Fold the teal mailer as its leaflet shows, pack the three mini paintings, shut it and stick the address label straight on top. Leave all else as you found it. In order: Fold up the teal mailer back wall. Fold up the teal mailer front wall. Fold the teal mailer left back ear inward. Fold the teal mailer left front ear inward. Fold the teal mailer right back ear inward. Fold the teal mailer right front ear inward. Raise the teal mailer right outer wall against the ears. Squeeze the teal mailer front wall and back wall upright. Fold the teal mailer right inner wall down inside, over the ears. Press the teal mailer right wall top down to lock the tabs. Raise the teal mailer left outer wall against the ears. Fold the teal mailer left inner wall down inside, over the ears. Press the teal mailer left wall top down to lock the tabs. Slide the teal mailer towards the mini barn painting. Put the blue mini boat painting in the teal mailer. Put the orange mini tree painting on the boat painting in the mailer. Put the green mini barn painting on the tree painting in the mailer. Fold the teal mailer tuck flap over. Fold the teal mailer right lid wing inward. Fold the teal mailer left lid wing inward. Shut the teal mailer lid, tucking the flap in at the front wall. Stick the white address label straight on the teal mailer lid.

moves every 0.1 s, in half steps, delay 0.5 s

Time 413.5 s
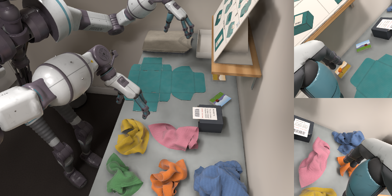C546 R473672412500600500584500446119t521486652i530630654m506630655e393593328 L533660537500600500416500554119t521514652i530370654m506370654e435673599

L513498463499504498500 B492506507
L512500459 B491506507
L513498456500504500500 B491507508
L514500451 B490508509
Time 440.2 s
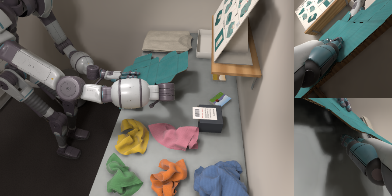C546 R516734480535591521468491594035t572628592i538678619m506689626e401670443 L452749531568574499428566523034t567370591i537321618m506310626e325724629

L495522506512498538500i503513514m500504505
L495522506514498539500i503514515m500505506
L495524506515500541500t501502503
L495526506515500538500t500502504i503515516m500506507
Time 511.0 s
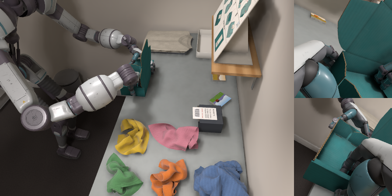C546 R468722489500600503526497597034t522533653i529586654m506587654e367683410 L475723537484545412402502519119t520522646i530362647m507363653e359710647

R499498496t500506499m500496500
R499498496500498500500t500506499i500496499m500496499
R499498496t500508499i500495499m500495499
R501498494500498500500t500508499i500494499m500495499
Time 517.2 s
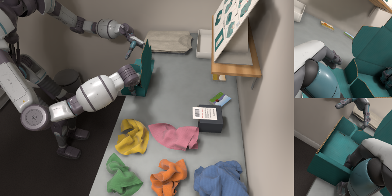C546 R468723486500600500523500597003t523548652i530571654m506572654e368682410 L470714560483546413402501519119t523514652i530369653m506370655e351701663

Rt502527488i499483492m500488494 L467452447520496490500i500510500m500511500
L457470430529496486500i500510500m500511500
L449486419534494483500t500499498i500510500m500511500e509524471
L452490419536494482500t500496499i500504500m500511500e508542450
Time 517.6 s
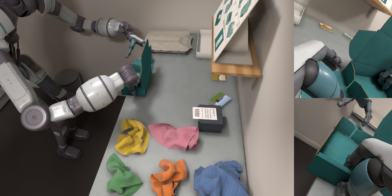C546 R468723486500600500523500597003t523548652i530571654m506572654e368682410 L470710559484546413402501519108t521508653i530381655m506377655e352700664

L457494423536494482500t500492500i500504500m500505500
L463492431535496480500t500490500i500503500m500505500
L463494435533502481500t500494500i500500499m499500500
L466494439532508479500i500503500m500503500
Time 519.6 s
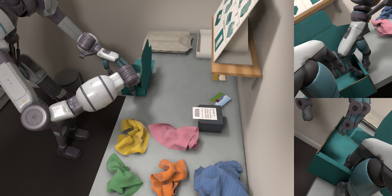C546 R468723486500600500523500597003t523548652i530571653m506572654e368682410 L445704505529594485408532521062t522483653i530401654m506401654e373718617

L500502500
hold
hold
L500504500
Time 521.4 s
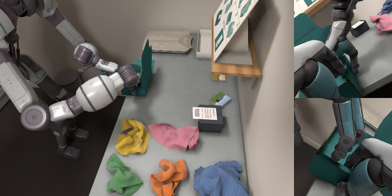C546 R468723486500600500523500597003t523548652i530571653m506572654e368682410 L446710494534594493408535518062t522483653i529400654m506401654e374721602

L507538500i502505501
L507540500
L509540499i502506501
L509540499i501507500
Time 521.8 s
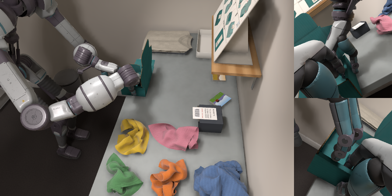C546 R468723486500600500523500597003t522548652i530571653m506572654e368682410 L446711494536593491409537518063t522483653i529398654m506401654e372721603

Ri499483493m501487493 L509540499507502513500i501508500
Li501509500e510498497
hold
Li501511501
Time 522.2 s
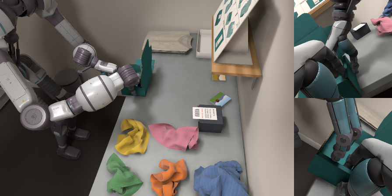C546 R468723486500600500523500597003t522548652i530571653m506572654e368682410 L445711494538592490410539517064t522483653i529397655m506401654e371721604

Rt502521492i500486495m500489495 L510536497508500514500t500499500i501506501m500501500
Rt501508497i500495498m500496498 L507524500t500495500i500507500m500505500
Rt500499500i500500499m501500500 L502506503i500505500
Ri500501500m501500500 L498478518509502516500i500506500m500505500
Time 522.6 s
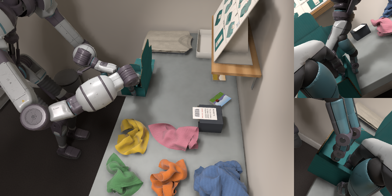C546 R468723486500600500523500597004t522549651i529572653m506573654e368682410 L445712494539591489410541518064t522483653i530397654m506401654e371721606

Rt500499500m500501500 L492452537510506517500t500497500i500510500m500502500e535482504
Ri500501500 L493440559511514519500i501500500e543472533
R500500500t500498500i500502500m500503500 L494450573510522520500t500491499i500502500m500503500e541466557
Rt500491500i500508500m500507499 L497468571510530517500t500499500i500503500m500501500
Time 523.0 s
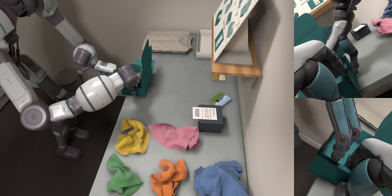C546 R468723486500600500523500597004t522548652i529572654m505573654e368682410 L445712494539591490410540517062t522482653i530397655m506402654e371721606

Rt500485501i500513501m500511500 L499480560509536516500t500497500m500501500
R501498502t500484501i501514501m500511500 L502486548508540511500t500504500m500498500
R500498503498500501500t500486501i501512501m500511501 L503488542507540510500
R499498506496500501500t500490500i501509500m500508500 L502490540507536510500m500499500
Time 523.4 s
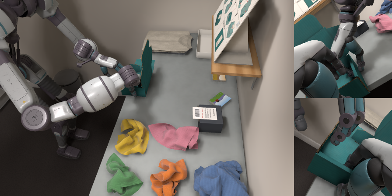C546 R469724486500600500523500597008t522546652i529574654m506575654e368682410 L444704501530595493408531523052t522478653i530404655m506407654e376719608

R500496510496500501500t500494500i500504500 L506492543507530513500
R499496513496500501500i500501500 L514496547507514513500
R498496514494500502500i500499500 L523498552508496514500
R497496512494500502500 L530502559509482516500
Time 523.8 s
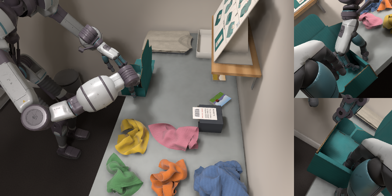C546 R469724486500600500523500597033t522533653i529586654m506585654e368682410 L443699513520598494414520546047t522474653i530406655m506408654e382712623

R497494512494500502500 L538502566510476517500
R497498512492500503500 L545504576514484519500
R495504514490500503500 L552504586515498521500e526456543
R494508512490500503500 L558504594515512524500
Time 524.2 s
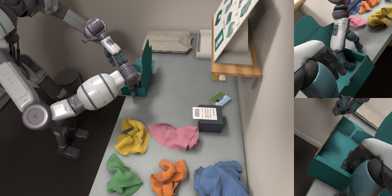C546 R469722488499600497523503597050t522523653i530594655m506593654e369681411 L444697521512599495423512563050t522477653i530406655m506407654e386704635

R493512510491500501500 L558506598513520525500
R495510506494500502500 L550508590507524520500
L539510578498524511500
L522518558488522501500
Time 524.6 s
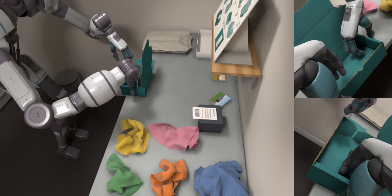C546 R468722490498600493523508597050t522523653i530593655m506593654e372680412 L450698535500600503415499553050t522477653i530406655m506407654e389701638

L510522545479522491500
L500526534474520484500
L498526531470520482500
L495528528469520481500
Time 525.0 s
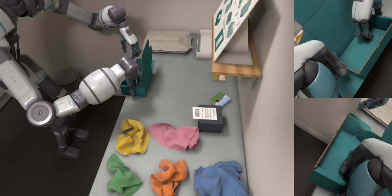C546 R467723492497599486523514596050t522523653i530593655m506593654e373680413 L461699554486598512424481562050t522477653i530406655m506407654e393690649

L495530528469522481500
L495530528470522482500
L498530528468522483500e428518517
L499530530468520483500
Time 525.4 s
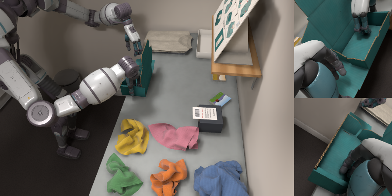C546 R467723492497599486523514596050t522523653i530593655m506593654e373680413 L464703563491600502434492575050t522477653i530406655m506407654e383689660

L498530528468520483500
L498530528470520482500
L500532527470522482500
L500532527470522482500
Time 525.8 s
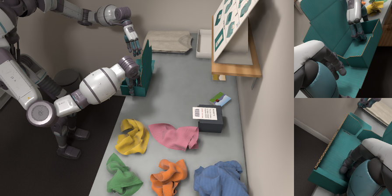C546 R467723492497599486523514596050t522523653i530593655m506593654e373680413 L463708568503598482447517583050t522477653i530406655m506407654e366690669

L500528524471520484500
L498524518479516488500
L500516510486510491500
L501508504494506495500
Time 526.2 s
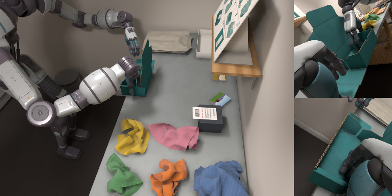C546 R467723492497599486523514596050t522523653i530593655m506593654e373680413 L464713573510591461462540583050t522477653i530406655m506407654e354695669

hold
hold
hold
hold
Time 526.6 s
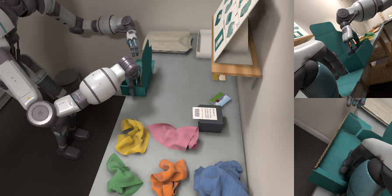C546 R467723492497599486523514596050t522523653i530593655m506593654e373680413 L464718577514581442478559578050t522477653i530406655m506407654e348703662

hold
R498498501
R497496502
R496496501
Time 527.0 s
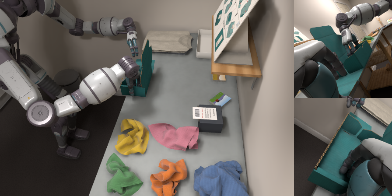C546 R467723492497599486523514596050t522523653i530593655m506593654e373680413 L464719578514578440482562576050t522477653i530406655m506407654e348704660

hold
hold
hold
R500504500
R500508500
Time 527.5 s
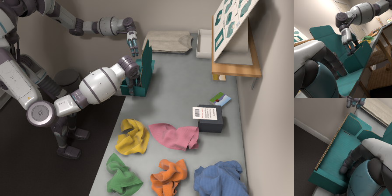C546 R466723492497599486523514596050t522523653i530593655m506593654e373680413 L464719578514579440482562576050t522477653i530406655m506407654e348704660

R500514500
R500514500
R500518500
R500520500
R500522497
R499520496i500503501
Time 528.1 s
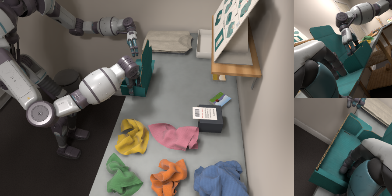C546 R466723492497599486523514596050t522523653i530593655m506593654e373680413 L464719578514579440482562576050t522477653i530406655m506407654e348704660

Ri500504502m500501501
Rt500501501i499505502
hold
Ri499506501
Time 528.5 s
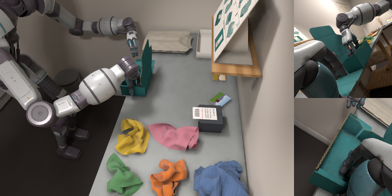C546 R466724493497599487523513596049t522523653i530591654m506593654e373681413 L463719578514579440482562576050t522477653i530406655m506407654e348704660

R499524496 L506510498
R500526497t500500499i500507501 L510522497
Rm499501500 L516536488
Ri500508501 L520540480
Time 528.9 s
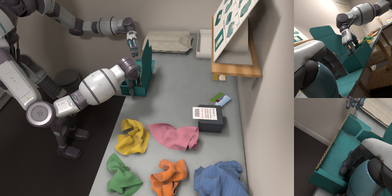C546 R466724493497599488523512597049t522522653i530590654m506593655e373681413 L463719578514579440482562576050t522477653i530406655m506407654e348704660

L523530466
Ri500510502 L524512458
L520486456
Ri500511502m500501501 L518466463
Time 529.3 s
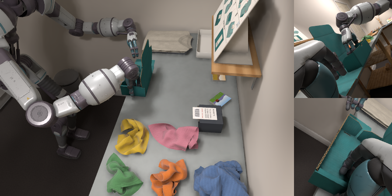C546 R466724493497599489523512597049t521522653i530590654m506593654e372681413 L464721578514579440482562576050t522477653i530406655m506407654e349705659

R499526496 L519448469500504500500
Ri500512501 L524440468500506500500
L530434459500510500500t499499500
Ri500512501m501501500 L530434449500512500500
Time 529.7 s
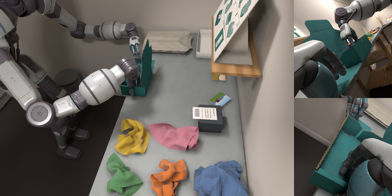C546 R466724493497599489523512597049t521522653i530590654m505593654e372681413 L468726571514578440482562576050t522477653i530406655m506407654e352707654

Ri500513501 L529434437500514500500
L524440431498514501500t499498500
Ri499513501 L517448424498512501500
Ri499513502m500500501 L512456420500510500500t500497500
